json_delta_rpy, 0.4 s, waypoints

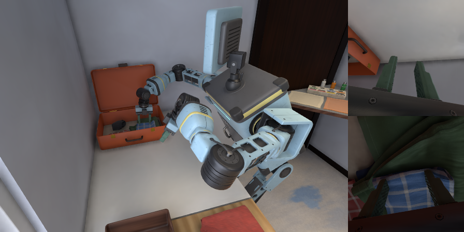R 517 -428 63, 7 0 -100, -100 4 -7, 60. L 467 34 249, 47 -24 -85, 47 88 0, 30. Base. Camera 584 747 773, -20 -84 -50, -97 25 -3

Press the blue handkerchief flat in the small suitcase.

{"right": {"position": {"x": 0.3, "y": -0.9, "z": -12.1}, "rotation": {"roll": 0.0, "pitch": -0.2, "yaw": 0.0}}, "left": {"position": {"x": 0.2, "y": 0.1, "z": -0.2}}, "base": {"forward": -0.2, "left": 0.0, "turn_left": 0.0}}
